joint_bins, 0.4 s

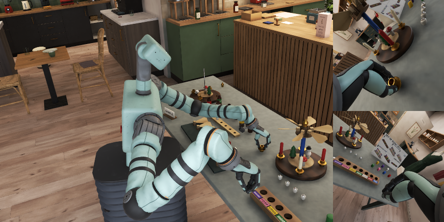R joints -20 75 67 110 125 -115 45, 320 -546 311, 0 1 -100, 100 -8 0, 0, tips 12 36 104, 18 44 105, 3 41 105. L joints 55 21 -38 79 53 -81 48, 600 38 29, 0 0 -100, -91 41 0, 13, tips 13 -24 105, 18 -52 105, 4 -48 105. Torso joints 228. Base. Camera 86 -1211 928, 4 89 -45, 99 -9 -10

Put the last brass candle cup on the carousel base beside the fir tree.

128 128 128 128 128 128 128 0 128 128 128 128 128 128 128 128 128 131 130 132 136 134 114 137 1 128 128 128 128 128 128 128 128 128 128 128 128 128
